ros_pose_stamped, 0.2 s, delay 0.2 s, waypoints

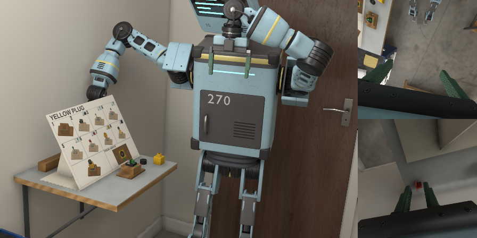R 70 -630 54, -2 -9 -100, 99 -17 0, 29. L 365 27 463, 1 0 -100, 0 100 0, 110. Base. Camera 1828 285 714, -92 -27 -27, -29 96 5
right_pose: {position: {x: 0.0700, y: -0.6301, z: 0.0537}, orientation: {x: 0.763, y: 0.645, z: -0.035, w: 0.029}}
right_gripper: {position: 0.0288}
left_pose: {position: {x: 0.3647, y: 0.0270, z: 0.4633}, orientation: {x: 0.000, y: 1.000, z: -0.002, w: 0.003}}
left_gripper: {position: 0.1100}
base: {forward: 0.0000, left: 0.0000, turn_left: 0.000}

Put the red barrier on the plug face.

right_pose: {position: {x: 0.0698, y: -0.6364, z: 0.0517}, orientation: {x: 0.764, y: 0.643, z: -0.035, w: 0.029}}
right_gripper: {position: 0.0297}
left_pose: {position: {x: 0.3648, y: 0.0270, z: 0.4631}, orientation: {x: 0.000, y: 1.000, z: 0.000, w: 0.000}}
base: {forward: -0.0003, left: -0.0003, turn_left: 0.001}
